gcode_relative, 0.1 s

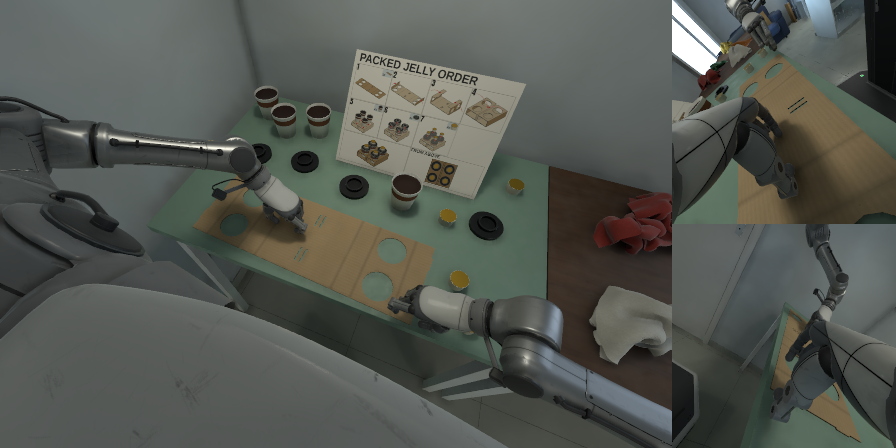R 340 -18 27, -1 31 -95, -5 95 31, 30, tips 14 19 122, 17 83 124, 7 47 80, -11 43 71. L 420 346 6, 0 0 -100, -6 100 0, 30, tips 14 -19 122, 17 -82 122, 7 -47 81, -11 -43 71. Base. Head 28 57. Camera 115 34 667, 48 26 -84, 47 -88 0

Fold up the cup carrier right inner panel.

T1 G91 G1 X0.0 Y0.0 Z0.0 A0.0 B0.0 C0.0 S29.9
T2 G91 G1 X-0.4 Y0.5 Z-0.3 A0.0 B0.0 C0.0 S29.3
